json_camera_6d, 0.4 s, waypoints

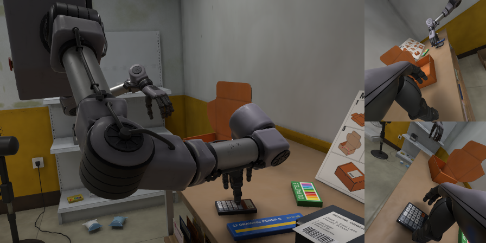R 130 178 769, 4 98 20, -6 -20 98, 73, tips 15 3 124, 24 91 126, 5 91 125, -15 91 122, -37 90 109. L -104 -25 1283, 18 98 8, -69 6 72, 73, tips 15 -3 125, 24 -90 126, 5 -91 126, -15 -91 122, -37 -89 109. Base. Camera 387, -5 -98 -21
{"right": {"position": [0.130, 0.178, 0.769], "rotation": [-0.997, 0.055, -0.052, -0.062, -0.200, 0.978], "gripper": 0.073, "thumb": [0.015, 0.003, 0.124], "index": [0.024, 0.091, 0.126], "middle": [0.005, 0.091, 0.125], "ring": [-0.015, 0.091, 0.122], "little": [-0.037, 0.090, 0.109]}, "left": {"position": [-0.104, -0.025, 1.283], "rotation": [-0.701, 0.185, -0.689, -0.691, 0.063, 0.720], "gripper": 0.073, "thumb": [0.015, -0.003, 0.125], "index": [0.024, -0.090, 0.126], "middle": [0.005, -0.091, 0.126], "ring": [-0.015, -0.091, 0.122], "little": [-0.037, -0.089, 0.109]}, "base": [0.000, 0.000, 0.000]}

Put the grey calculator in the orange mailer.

{"right": {"position": [0.128, 0.212, 0.775], "rotation": [-0.997, 0.056, -0.043, -0.054, -0.208, 0.977], "gripper": 0.073, "thumb": [0.015, 0.003, 0.124], "index": [0.024, 0.091, 0.125], "middle": [0.005, 0.091, 0.125], "ring": [-0.015, 0.091, 0.122], "little": [-0.037, 0.090, 0.109]}, "left": {"position": [-0.104, -0.025, 1.283], "rotation": [-0.701, 0.185, -0.689, -0.691, 0.063, 0.720], "gripper": 0.073, "thumb": [0.015, -0.003, 0.124], "index": [0.024, -0.090, 0.126], "middle": [0.005, -0.090, 0.125], "ring": [-0.015, -0.091, 0.122], "little": [-0.037, -0.091, 0.109]}, "base": [0.000, 0.000, 0.000]}
